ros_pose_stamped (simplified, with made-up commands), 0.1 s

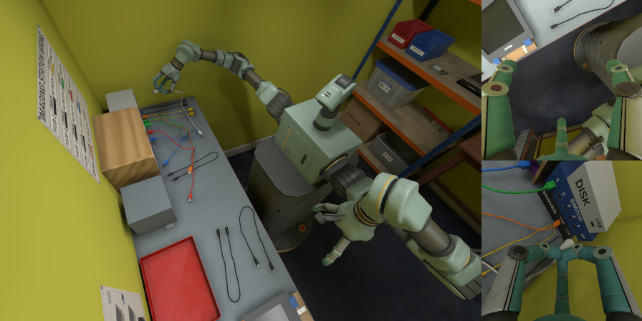R 477 -640 964, 70 0 -72, 35 -87 34, 0, tips 0 -9 133, 5 3 131, -8 6 134. L 270 333 1126, 0 0 -100, 0 -100 0, 142, tips 0 82 147, 71 -41 147, -71 -41 147. Base. Camera 630 328 1714, -34 -45 -82, -86 49 9
right_pose: {position: {x: 0.4771, y: -0.6396, z: 0.9644}, orientation: {x: 0.896, y: 0.233, z: 0.365, w: 0.094}}
right_gripper: {position: 0.0005}
right_thumb: {thumb_x: 0.0000, thumb_y: -0.0086, thumb_z: 0.1334}
right_index: {index_x: 0.0050, index_y: 0.0034, index_z: 0.1308}
right_middle: {middle_x: -0.0080, middle_y: 0.0061, middle_z: 0.1336}
left_pose: {position: {x: 0.2699, y: 0.3335, z: 1.1259}, orientation: {x: -1.000, y: 0.000, z: -0.001, w: 0.002}}
left_gripper: {position: 0.1421}
left_thumb: {thumb_x: 0.0000, thumb_y: 0.0820, thumb_z: 0.1466}
left_index: {index_x: 0.0711, index_y: -0.0411, index_z: 0.1465}
left_middle: {middle_x: -0.0711, middle_y: -0.0410, middle_z: 0.1465}
base: {forward: 0.0000, left: 0.0000, turn_left: 0.000}

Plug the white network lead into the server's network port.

right_pose: {position: {x: 0.5018, y: -0.6585, z: 0.8963}, orientation: {x: 0.906, y: 0.211, z: 0.353, w: 0.101}}
right_gripper: {position: 0.0000}
right_thumb: {thumb_x: 0.0000, thumb_y: 0.0024, thumb_z: 0.1254}
right_index: {index_x: -0.0049, index_y: -0.0026, index_z: 0.1228}
right_middle: {middle_x: 0.0060, middle_y: -0.0038, middle_z: 0.1216}
left_pose: {position: {x: 0.2700, y: 0.3335, z: 1.1259}, orientation: {x: -1.000, y: 0.000, z: -0.001, w: 0.001}}
